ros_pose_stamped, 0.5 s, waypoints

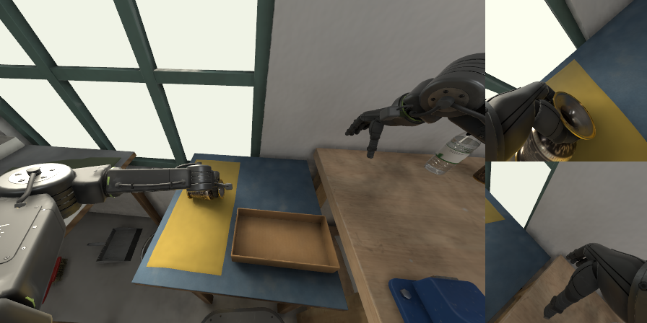R 478 -332 280, 0 0 -100, 100 0 0, 81, tips 13 -10 103, 18 89 104, 3 90 105, -11 90 102, -24 88 86. L 525 83 31, 0 -2 -100, -100 4 0, 29, tips 15 -10 104, 18 -40 105, 3 -62 104, -11 -68 102, -23 -72 92. Base. Camera 137 -4 543, 73 -3 -69, -4 -100 0
right_pose: {position: {x: 0.4777, y: -0.3317, z: 0.2805}, orientation: {x: -0.707, y: -0.707, z: 0.000, w: 0.001}}
right_gripper: {position: 0.0806}
right_thumb: {thumb_x: 0.0125, thumb_y: -0.0104, thumb_z: 0.1033}
right_index: {index_x: 0.0178, index_y: 0.0890, index_z: 0.1043}
right_middle: {middle_x: 0.0033, middle_y: 0.0896, middle_z: 0.1053}
right_ring: {ring_x: -0.0106, ring_y: 0.0899, ring_z: 0.1022}
right_little: {little_x: -0.0237, little_y: 0.0878, little_z: 0.0858}
left_pose: {position: {x: 0.5254, y: 0.0833, z: 0.0309}, orientation: {x: 0.694, y: -0.720, z: 0.007, w: 0.008}}
left_gripper: {position: 0.0286}
left_thumb: {thumb_x: 0.0153, thumb_y: -0.0098, thumb_z: 0.1040}
left_index: {index_x: 0.0183, index_y: -0.0401, index_z: 0.1049}
left_middle: {middle_x: 0.0027, middle_y: -0.0619, middle_z: 0.1040}
left_ring: {ring_x: -0.0111, ring_y: -0.0676, ring_z: 0.1016}
left_little: {little_x: -0.0229, little_y: -0.0724, little_z: 0.0924}
base: {forward: 0.0000, left: 0.0000, turn_left: 0.000}

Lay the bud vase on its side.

right_pose: {position: {x: 0.4775, y: -0.3318, z: 0.2805}, orientation: {x: -0.707, y: -0.707, z: 0.000, w: 0.002}}
left_pose: {position: {x: 0.5257, y: 0.0831, z: 0.0254}, orientation: {x: 0.694, y: -0.720, z: 0.006, w: 0.008}}
left_gripper: {position: 0.0133}
left_thumb: {thumb_x: 0.0133, thumb_y: -0.0258, thumb_z: 0.1029}
left_index: {index_x: 0.0163, index_y: -0.0291, index_z: 0.0999}
left_middle: {middle_x: 0.0037, middle_y: -0.0579, middle_z: 0.1030}
left_ring: {ring_x: -0.0108, ring_y: -0.0645, ring_z: 0.1010}
left_little: {little_x: -0.0228, little_y: -0.0739, little_z: 0.0916}
